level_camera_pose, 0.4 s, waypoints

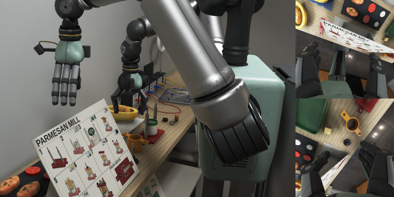R -48 496 1414, 0 100 -2, 98 0 21, 77, tips 0 -48 145, 23 47 147, 0 46 147, -23 46 146. L -199 321 1042, 0 100 0, 7 0 100, 126, tips 0 76 145, 23 -74 147, 0 -74 147, -23 -74 147. Base. Camera 697, 1 30 95, 100 -5 0
R488624604500600498598500521077t500500500i500500500m500500500r500500500 L450580510500600500507500600126t500500500i500500500m500500500r500500500 B500500500

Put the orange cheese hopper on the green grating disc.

R492640613500600499581501558078 L450580511500600500507500600126
